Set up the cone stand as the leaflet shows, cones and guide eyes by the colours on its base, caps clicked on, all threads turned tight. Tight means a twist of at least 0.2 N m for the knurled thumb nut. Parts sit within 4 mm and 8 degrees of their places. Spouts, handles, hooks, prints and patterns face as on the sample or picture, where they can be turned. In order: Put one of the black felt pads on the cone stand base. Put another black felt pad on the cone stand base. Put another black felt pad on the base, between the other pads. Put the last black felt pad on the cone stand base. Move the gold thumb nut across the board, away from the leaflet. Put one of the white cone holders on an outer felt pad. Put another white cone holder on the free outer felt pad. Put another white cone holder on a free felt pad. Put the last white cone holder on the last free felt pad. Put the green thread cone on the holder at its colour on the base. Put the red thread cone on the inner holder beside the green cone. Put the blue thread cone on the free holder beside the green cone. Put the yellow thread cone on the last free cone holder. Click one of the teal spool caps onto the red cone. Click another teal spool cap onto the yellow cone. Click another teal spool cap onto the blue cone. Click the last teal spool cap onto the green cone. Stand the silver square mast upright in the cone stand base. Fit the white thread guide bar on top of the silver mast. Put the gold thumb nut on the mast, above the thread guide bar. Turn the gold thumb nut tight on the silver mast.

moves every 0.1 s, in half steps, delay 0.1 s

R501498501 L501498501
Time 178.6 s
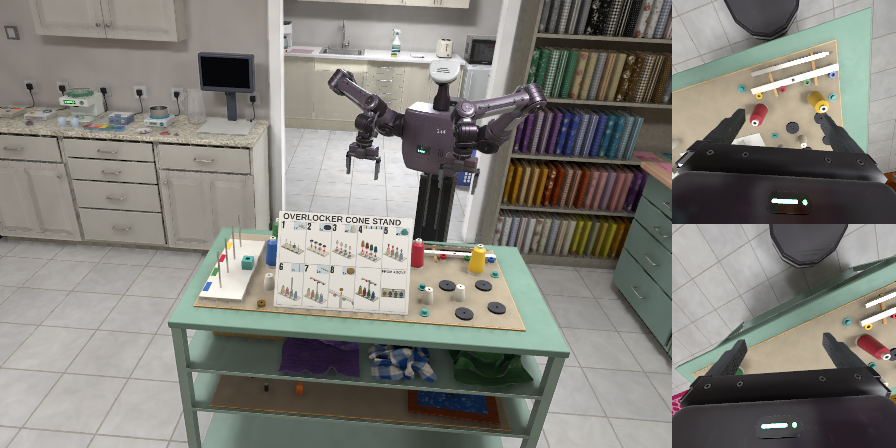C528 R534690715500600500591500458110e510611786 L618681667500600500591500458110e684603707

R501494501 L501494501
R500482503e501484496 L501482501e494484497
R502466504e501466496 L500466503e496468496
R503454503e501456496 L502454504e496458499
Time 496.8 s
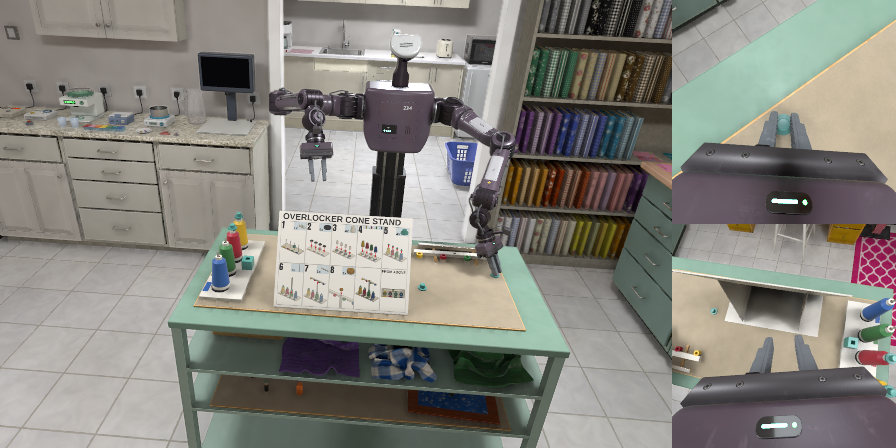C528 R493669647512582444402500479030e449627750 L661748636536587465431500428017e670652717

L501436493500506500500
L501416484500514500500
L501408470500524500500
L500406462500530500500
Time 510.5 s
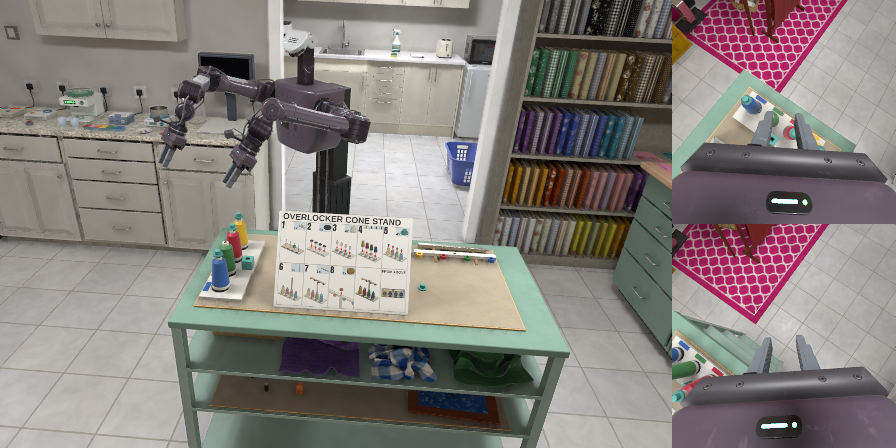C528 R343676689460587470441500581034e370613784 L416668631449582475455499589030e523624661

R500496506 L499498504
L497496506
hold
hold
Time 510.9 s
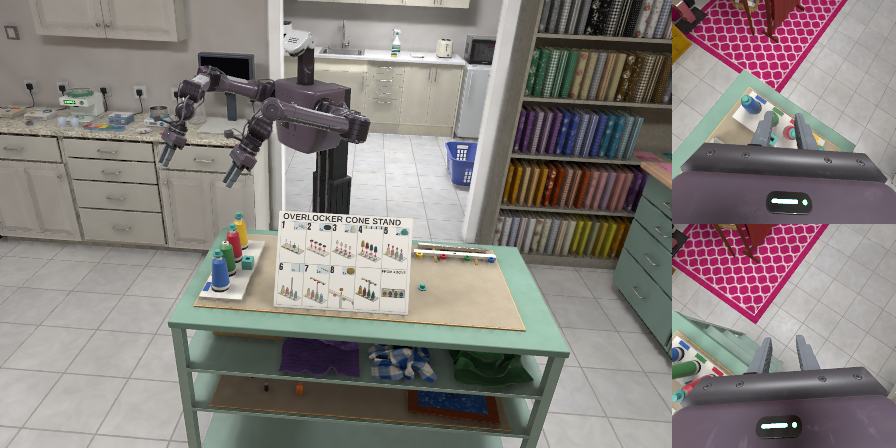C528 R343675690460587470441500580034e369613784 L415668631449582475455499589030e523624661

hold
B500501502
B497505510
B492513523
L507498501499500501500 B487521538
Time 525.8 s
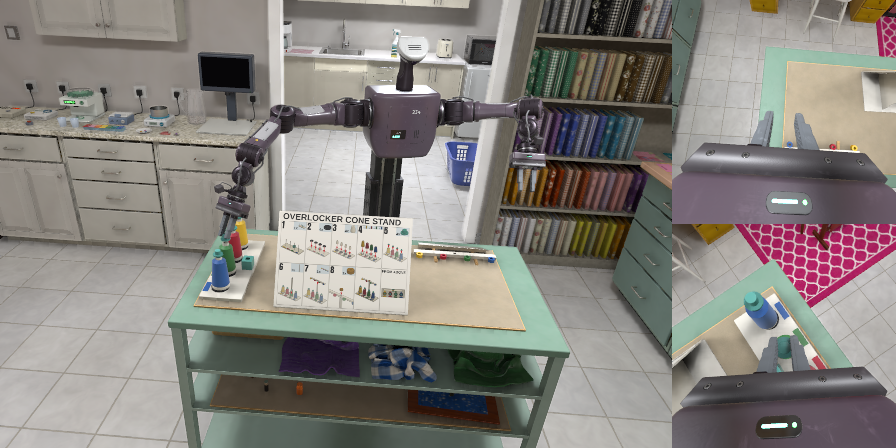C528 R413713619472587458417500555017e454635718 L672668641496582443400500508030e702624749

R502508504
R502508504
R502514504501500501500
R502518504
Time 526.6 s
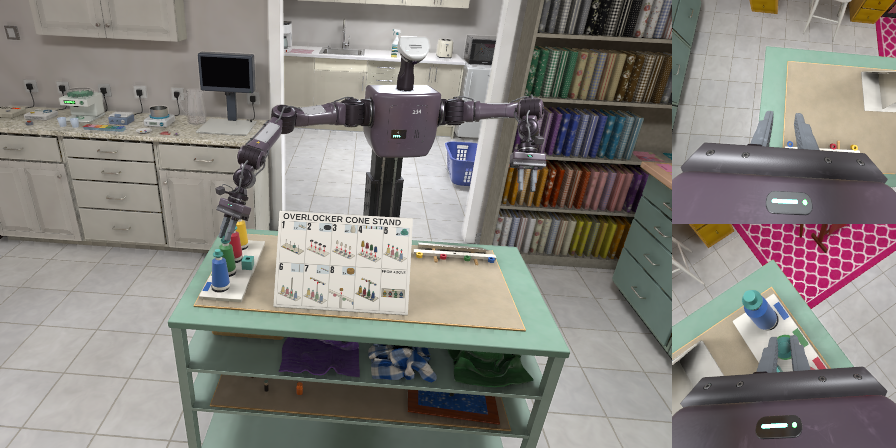C528 R413714619471585457417500556017e454635717 L672668642495582443400500508030e702624749

R500542503
R500546503
R494506497501500499500
L491500495
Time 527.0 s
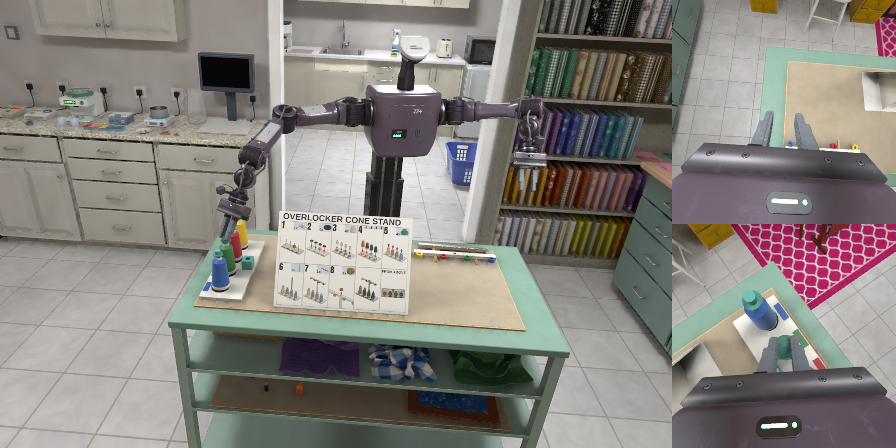C528 R413714619470585456417499556017e454635717 L673668642495582442400500508030e702624748

hold
R496506496
hold
hold
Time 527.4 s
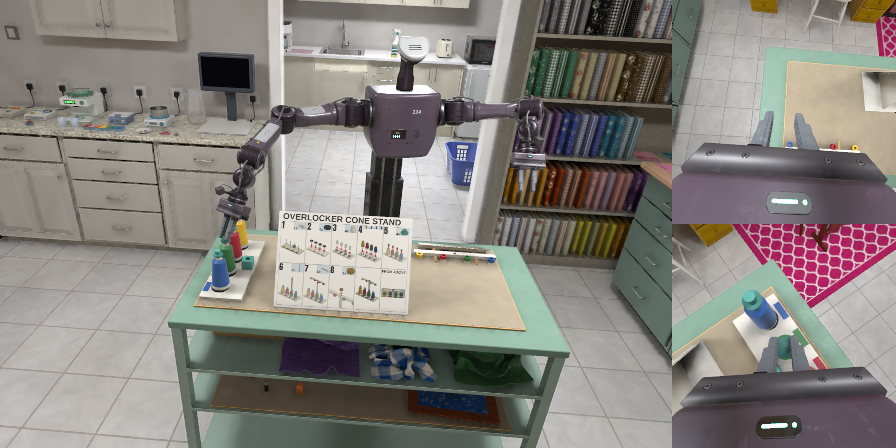C528 R413714619471586458417500556017e454635717 L672668642495582443400500508030e702624749

R497502500500500500500
hold
hold
hold
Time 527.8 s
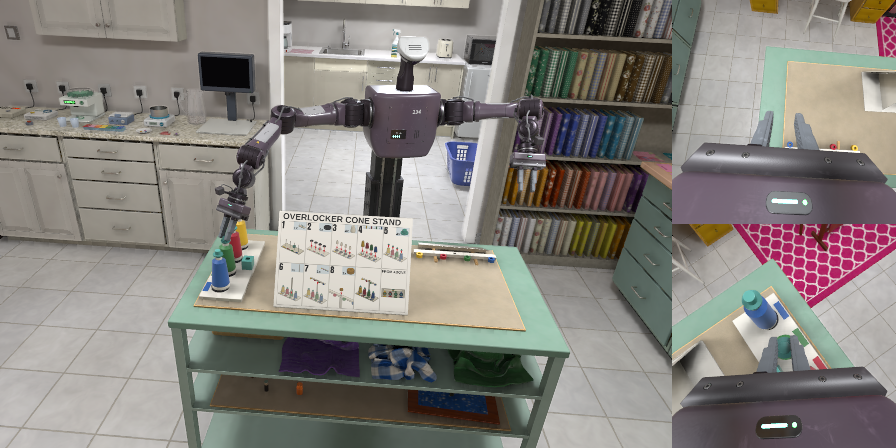C528 R413714619471586458417500556017e454635718 L672668641495582443400500508030e702624749

R500498503500500500500
hold
hold
hold
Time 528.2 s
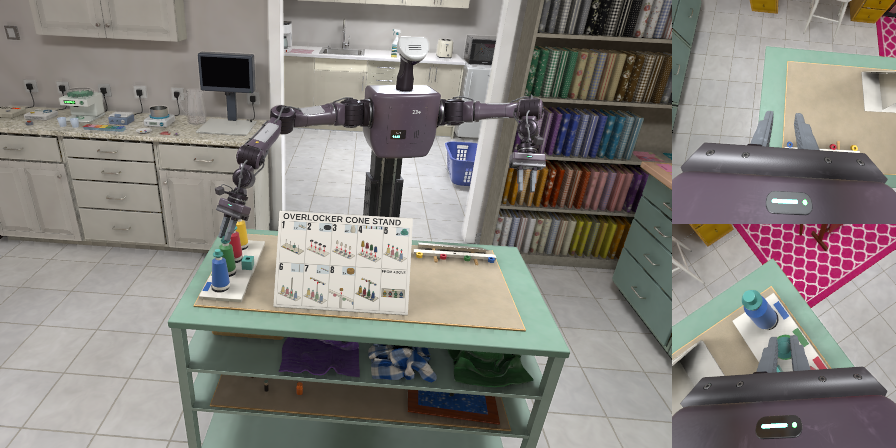C528 R413714619471586458417500556017e454635718 L672668641496582443400500508030e702624749

R502496504
hold
hold
hold
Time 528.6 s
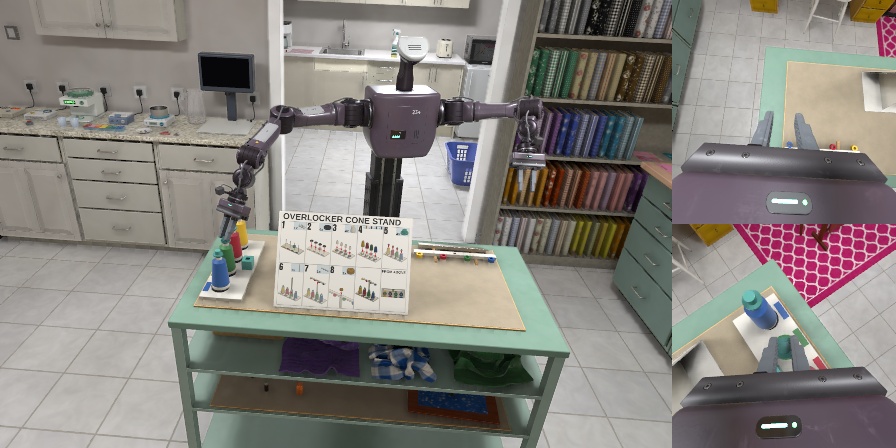C528 R413714619471586458417500556017e454635718 L672668641496582443400500508030e702624749

hold
R503498503500500500513
hold
hold
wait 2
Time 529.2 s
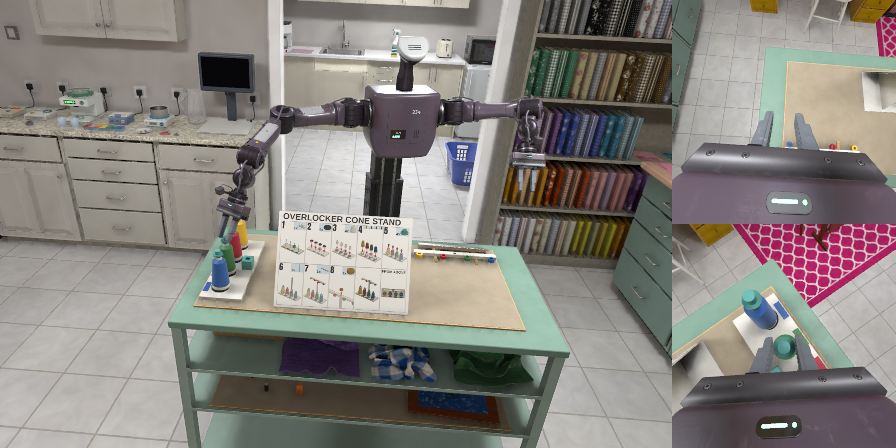C528 R413714619471586458417500556030e454635718 L672668641496582443400500508030e702624749

hold
R499492501499500501500 L500502506501498501500
R496482499 L497510509503494503500
R501462499499500501500 L492520514506488506500
R511432500499498501500 L484534523510480510500
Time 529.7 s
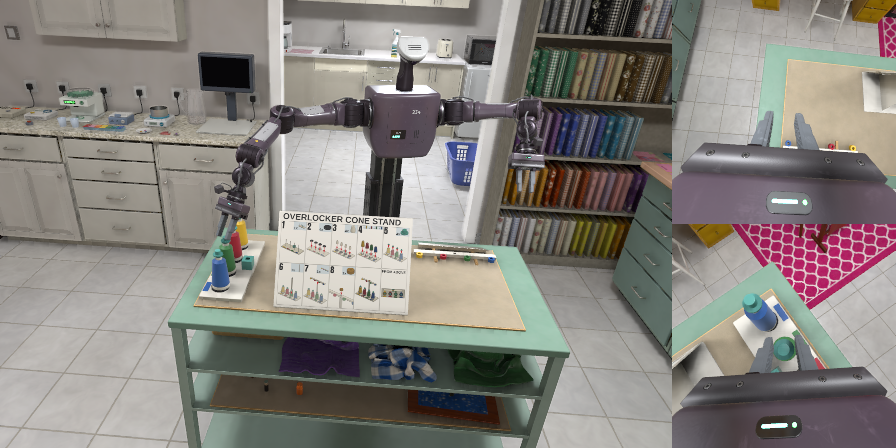C528 R413710618471586457417500556030e453634719 L671671642496583445400498503030e702624748

R531416502499492501500 L479544527516474512500
R561424503500484500500 L478548532517472514500
R581436499499480499500 L478550532517470514500
R588440498497478500500 L478550532517470514500
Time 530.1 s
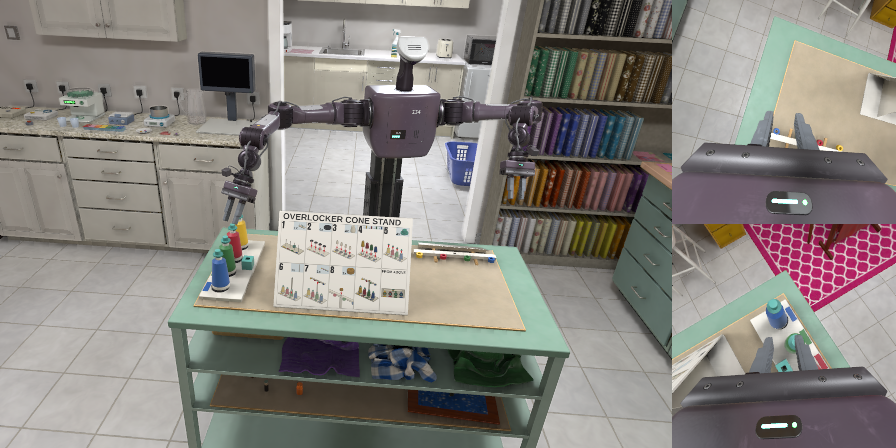C528 R424694618475585453412500547030e451632724 L665681649498589455403488481030e701626745

R590440498499478501500 L477548530517472514500
R590442498500478500500 L477548530516472515500
R592448499499476499500 L475550532516470515500e491504480
R599462500499474499500 L475550532517470514500e491492483
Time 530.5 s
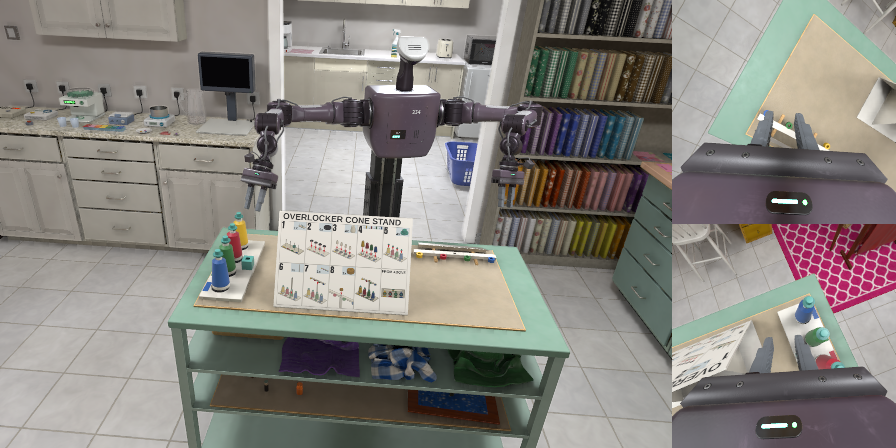C528 R444682617484584449405500531030e450631726 L660693655497594466411482457030e699628742

R602474500499474501500 L475546532516472512500
R606482499499474501500e507488487 L477546530516472512500
R607484497499472499500 L477548530517470514500
R609484499499472499500 L475548532516470515500e491506483
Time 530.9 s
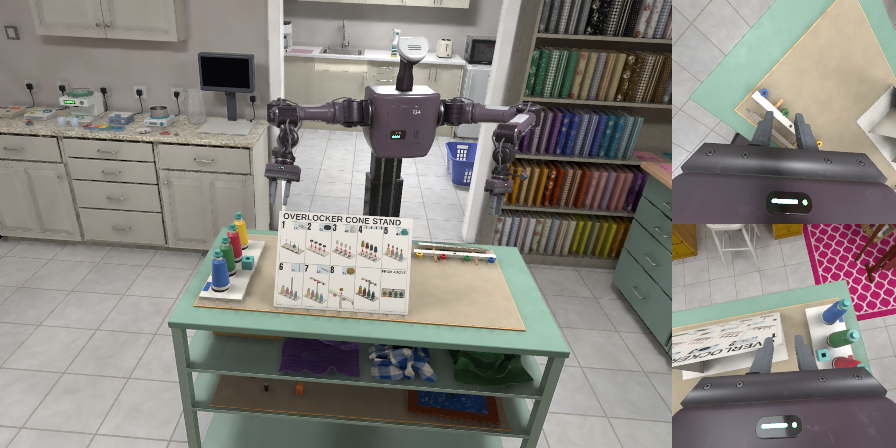C528 R470677616496583445400500508030e451630725 L653705662493598479428481434030e698629738

R606488502499474499500 L475548532516472515500e494502489
R606486502497472500500 L474546530516472515500
R606484502497472500500 L474546530517470514500
R608484500500474500500 L474546530517470514500
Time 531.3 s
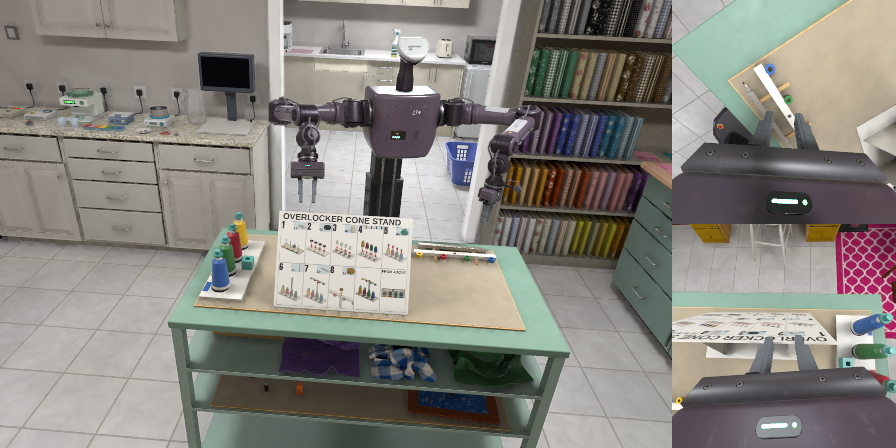C528 R493674616507583444401500487030e453628720 L647715668486598489447483417030e697631736

R606486499500474500500e520478464 L474548530517472514500
R606484499497472500500 L475546529514472514500
R605484500497472500500 L472546529514472514500
R601486505497474500500 L473546532517472514500
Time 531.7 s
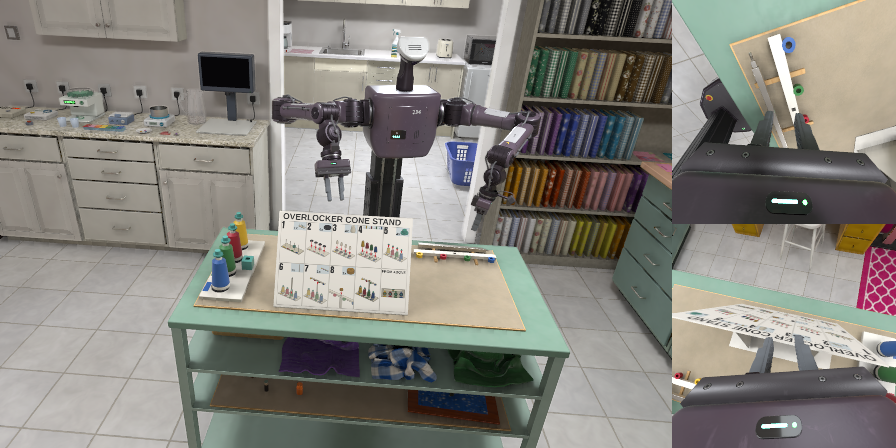C528 R514671616517582446405499469030e458624712 L642725673478598496465489407030e697637735

R586486502499478499500 L472546529517470514500
R561490500499484499500 L472546529516470515500
R534494502500492500500 L477548525513476512500
R513498504500496500500 L483554517509484508500
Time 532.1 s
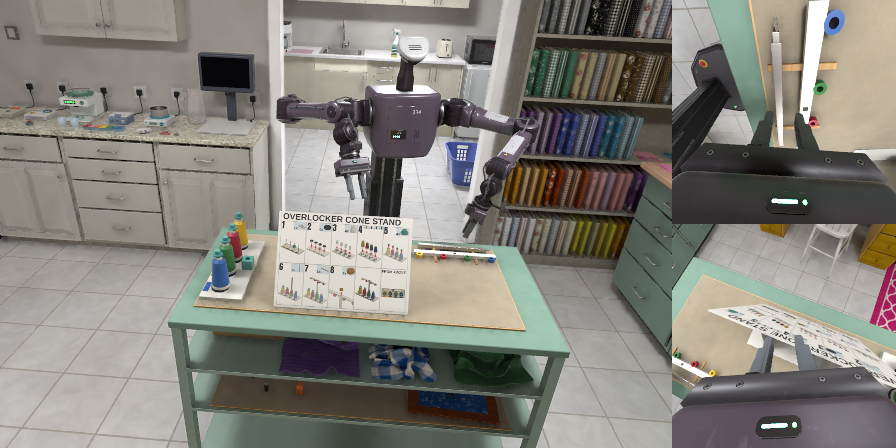C528 R528670616523582447409499458030e462622707 L636736679468595503486498401030e696643736

L490548510504490504500
L497530506
L500512503
L500504503
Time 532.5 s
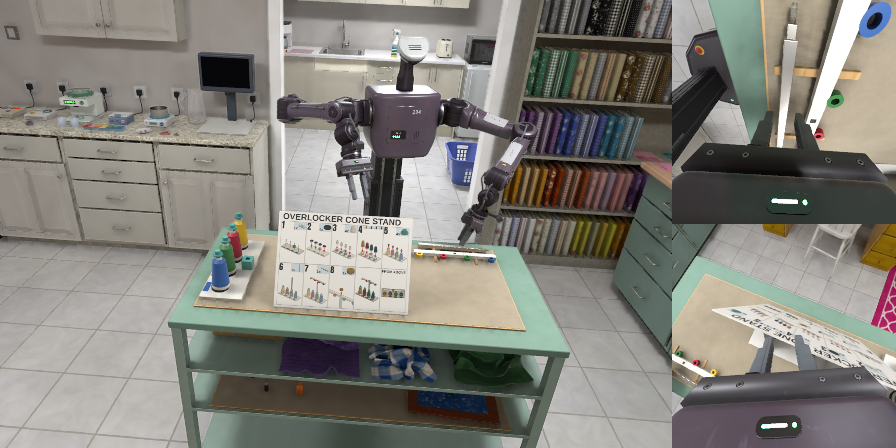C528 R528670616524582447410499457030e462622707 L635743680466594503491500400030e695647735

hold
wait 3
R499498504 L501498501
R497498503 L503498500
hold
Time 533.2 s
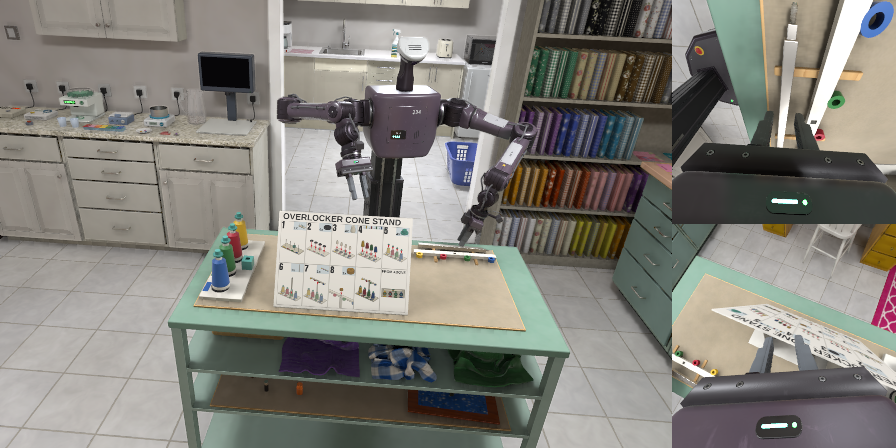C528 R528670616524582447410499457030e462623707 L635743680466594503491500400030e695647735

hold
hold
L502504504
L502510504501500501500
L500518503
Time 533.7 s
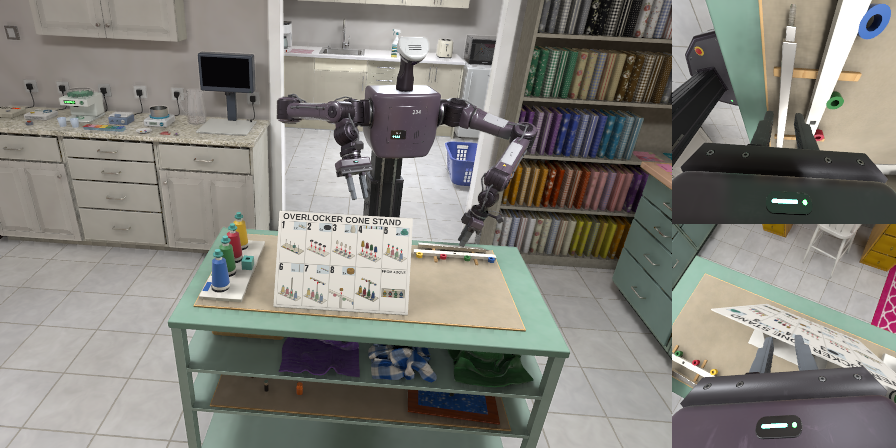C528 R528670616524582447410499457030e462623707 L635744680466594503491500400030e695648735

L500524503
L500522503
L500516503
hold
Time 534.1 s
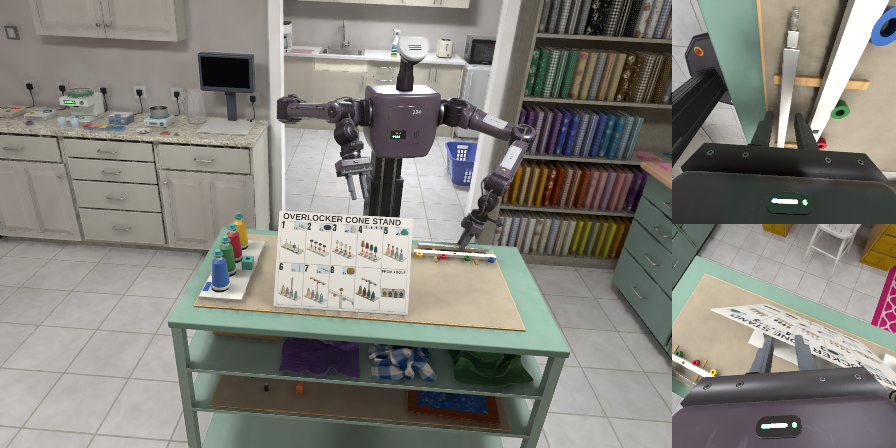C528 R528670616524582448410499457030e462623707 L635749680466594504491501400030e694650734

hold
L501498501499500501470
L501500501
L500500503
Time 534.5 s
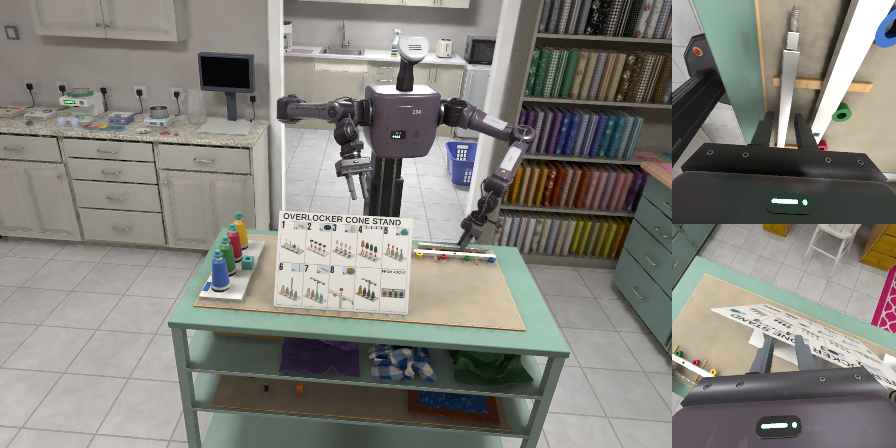C528 R528670616524582447410499457030e462623707 L635750680465594503491500400030e694650734

hold
hold
hold
hold
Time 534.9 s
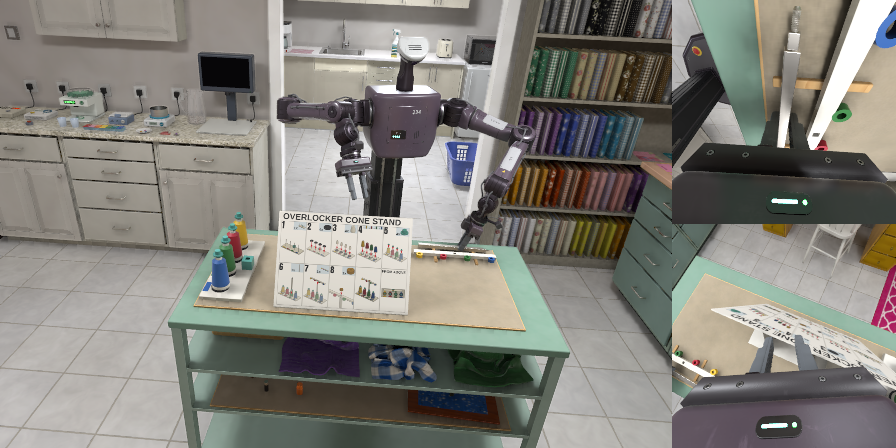C528 R528670616524582447410499457030e462623707 L635750680465594503491500400013e694650734

hold
L500484503
L500470503
L500464500e503480497
L501468501
